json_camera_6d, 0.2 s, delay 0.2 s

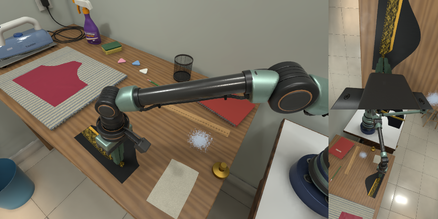R -132 141 508, -12 67 73, 59 -54 59, 2. Camera 1304, 2 -68 -73
{"arm": {"position": [-0.132, 0.141, 0.508], "rotation": [-0.796, -0.509, 0.329, 0.593, -0.543, 0.595], "gripper": 0.002}}

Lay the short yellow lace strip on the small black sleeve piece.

{"arm": {"position": [-0.119, 0.161, 0.513], "rotation": [-0.774, -0.490, 0.401, 0.631, -0.547, 0.550], "gripper": 0.003}}
